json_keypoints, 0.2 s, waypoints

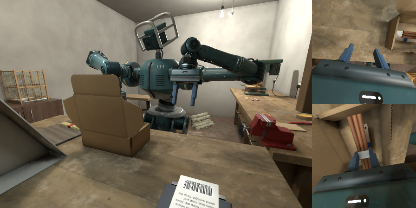R 492 42 95, 0 -1 -100, -99 -10 1, 29. L 396 298 184, 31 0 -95, -1 -100 -1, 59. Base. Camera 907 464 298, -85 -47 -23, -48 88 -1
{"right": {"points": [492.9, 42.8, 214.7, 516.7, 44.1, 94.6, 468.1, 39.0, 94.9]}, "left": {"points": [358.6, 297.9, 297.6, 395.4, 258.4, 183.3, 396.4, 337.9, 183.8]}, "base": [0.0, 0.0, 0.000]}

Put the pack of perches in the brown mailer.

{"right": {"points": [494.2, 47.1, 167.7, 514.8, 48.5, 47.7, 473.2, 44.1, 47.8]}, "left": {"points": [358.7, 297.6, 297.6, 395.5, 258.2, 183.3, 396.5, 337.6, 183.8]}}
